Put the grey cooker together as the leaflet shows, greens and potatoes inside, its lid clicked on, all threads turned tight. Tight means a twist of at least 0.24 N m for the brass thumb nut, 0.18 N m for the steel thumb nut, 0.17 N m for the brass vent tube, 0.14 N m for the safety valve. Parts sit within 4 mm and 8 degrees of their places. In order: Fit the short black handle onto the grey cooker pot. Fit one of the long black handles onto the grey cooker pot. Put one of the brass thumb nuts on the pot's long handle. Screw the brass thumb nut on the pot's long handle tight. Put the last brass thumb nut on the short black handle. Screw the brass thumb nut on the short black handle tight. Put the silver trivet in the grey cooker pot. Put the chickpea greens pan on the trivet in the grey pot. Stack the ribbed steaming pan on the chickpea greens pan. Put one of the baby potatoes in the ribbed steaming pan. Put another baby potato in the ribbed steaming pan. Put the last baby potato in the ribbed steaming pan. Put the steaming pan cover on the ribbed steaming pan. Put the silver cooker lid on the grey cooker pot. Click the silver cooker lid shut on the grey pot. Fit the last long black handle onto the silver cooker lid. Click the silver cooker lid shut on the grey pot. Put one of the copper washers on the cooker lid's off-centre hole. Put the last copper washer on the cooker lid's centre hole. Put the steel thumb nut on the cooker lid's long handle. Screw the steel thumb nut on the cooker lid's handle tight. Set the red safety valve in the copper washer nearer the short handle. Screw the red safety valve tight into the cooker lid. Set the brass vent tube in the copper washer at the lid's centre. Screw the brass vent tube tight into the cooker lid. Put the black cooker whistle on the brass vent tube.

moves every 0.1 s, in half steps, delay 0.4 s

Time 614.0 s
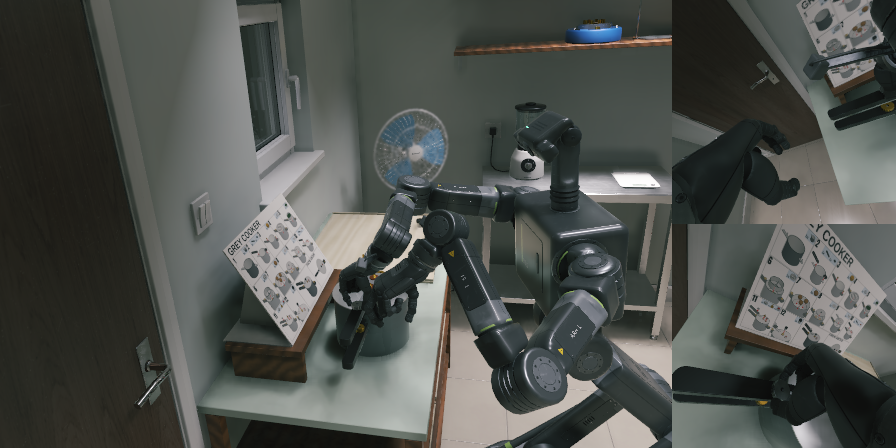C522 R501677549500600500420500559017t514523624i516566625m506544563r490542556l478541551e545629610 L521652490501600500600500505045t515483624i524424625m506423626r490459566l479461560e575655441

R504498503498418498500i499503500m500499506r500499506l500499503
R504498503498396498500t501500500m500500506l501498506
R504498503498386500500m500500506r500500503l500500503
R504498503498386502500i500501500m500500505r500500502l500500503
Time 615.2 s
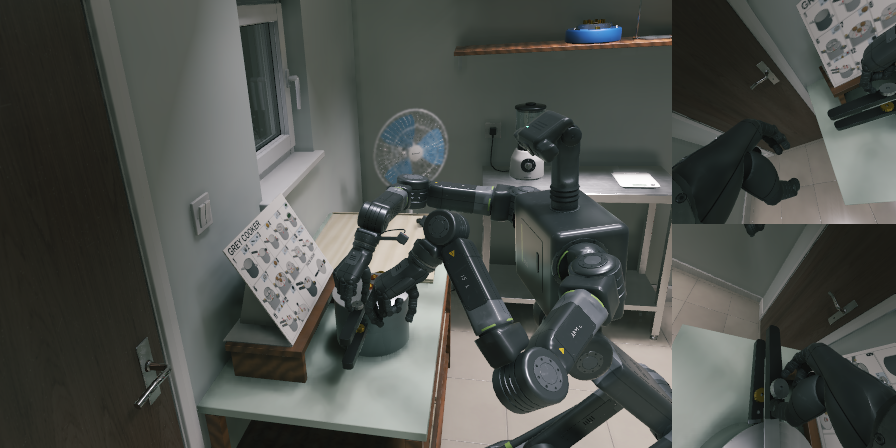C522 R502677549500600501440501420022t515521624i515572625m506544574r491540564l478540558e548637639 L521652490500600500600500505045t515483624i524424625m506423626r490459566l479461560e575655440

hold
hold
R503496505500500500500
hold
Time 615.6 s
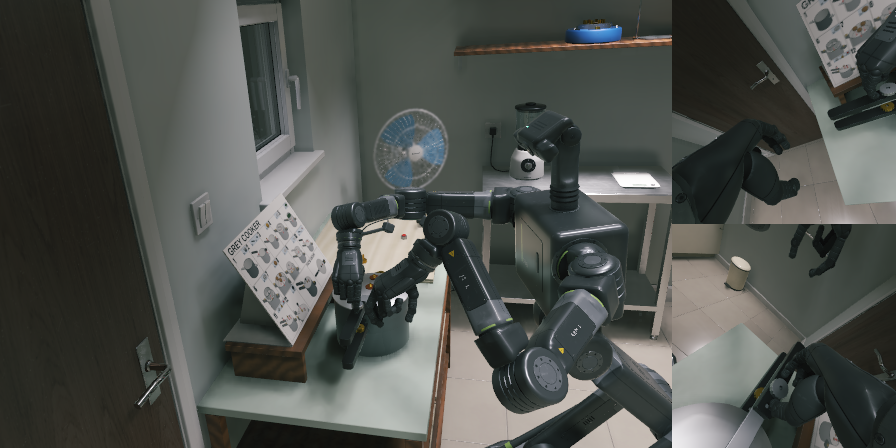C522 R502677549500600500496500400022t515521624i515572625m506544574r490540566l479539560e546644634 L521652490501600500600499505045t515483624i524424625m506423626r490459566l479461560e575655440

hold
hold
R502498500
hold
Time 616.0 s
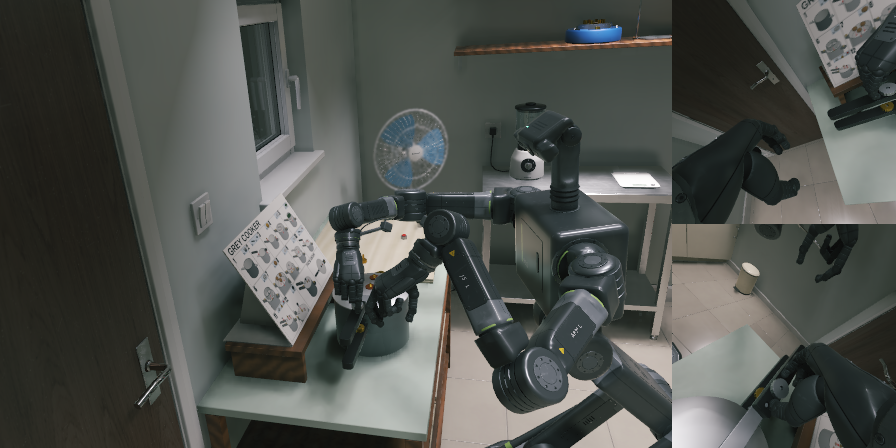C522 R502677549500600500500500400022t515521624i515572625m506544574r490540566l479539560e546645632 L521652490500600500600500505045t515483624i524424625m506423626r490459566l479461560e575655440

hold
R504500503t500501500
Rt500505500i500496500
R503500505
Rt500505500i500496500
Rt500504500i500496500
Rt500499500i500496500
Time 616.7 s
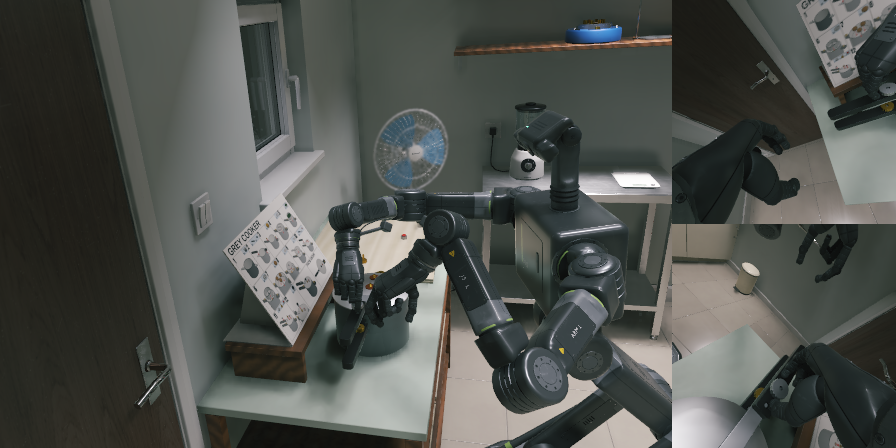C522 R502677549500600500500500400021t515522624i515572625m506544574r490540566l479539560e546645632 L521652490501600500600499505045t515483624i524424625m506423626r490459566l479461560e575655440

Ri500498500
Rt501513497i502488497m500500499r500500499l500501499
Rt503527491i504476491m500500497r500500497l500500497
Rt504535485i506468485l501500497
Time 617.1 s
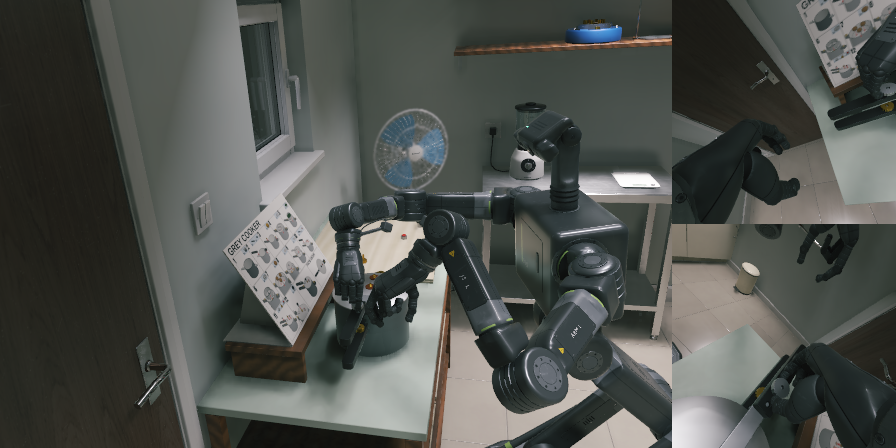C522 R502677549500600500500500400014t515526625i515568625m506544574r490540566l479539560e546645633 L521652490501600500600499505045t515483624i524424625m506423626r490459566l479461560e575655440

R502498502500506500500t503534486m500500497r500500497l501500497
R502498502500512500500i505469486m500500497r500500497l501501497
R500498502500520500500m500500497
R498498502500526500500t505534486m500500497r500500497l500500498
R498498502500530500500m500500497r500500497l500500498
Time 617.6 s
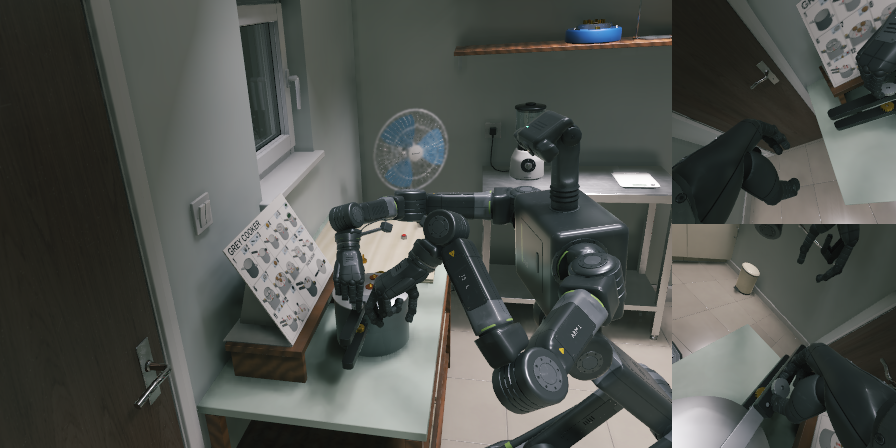C522 R503678549500600500500500400011t516528624i516565625m506544571r490540563l479539558e546645633 L521652490501600500600499505045t515483624i524424625m506423626r490459566l479461560e575655440

R500498502500530502500
R502498502500528502500m500500497r499501498l500501498
R500498502500526500500
R500498502500526500500t510534486m500501498
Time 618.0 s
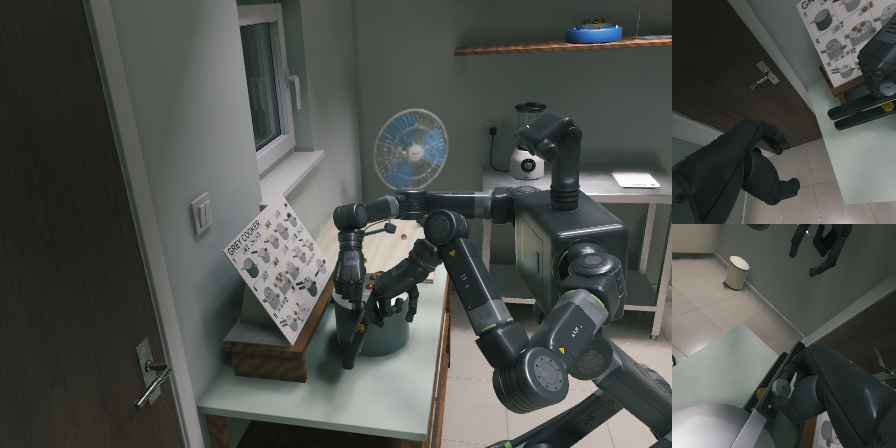C522 R503678549500600500488500401011t513528624i516565625m507544568r491540560l479540555e547645635 L521652490500600500600500505045t515483624i524424625m506423626r490459566l479461560e575655440

R500498502500524500500m500501498r500501499l500501499
R500498502500522500500
R500498502500522500500
R500498502500524502500t512534486r500502499e503484506
